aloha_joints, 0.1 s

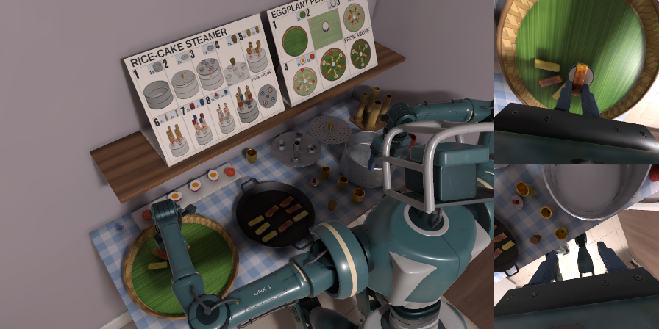R joints 117 47 -96 125 114 -92 -100, 335 -154 187, 0 0 -100, -4 -100 0, 76. L joints 83 99 -81 98 -88 92 -76, 320 565 87, 1 -1 -100, -97 -26 0, 19. Torso joints 263. Base. Camera -276 567 1090, 63 -24 -74, -36 -93 0
[1.445, 1.733, -1.410, 1.703, -1.541, 1.599, -1.335, 0.17, 2.047, 0.819, -1.667, 2.179, 1.985, -1.599, -1.750, 0.69, 0.263, 0.000, 0.000, 0.000]

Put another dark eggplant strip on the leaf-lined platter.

[1.455, 1.758, -1.432, 1.568, -1.548, 1.591, -1.495, 0.15, 2.046, 0.818, -1.668, 2.180, 1.983, -1.599, -1.750, 0.69, 0.263, 0.000, 0.000, 0.000]
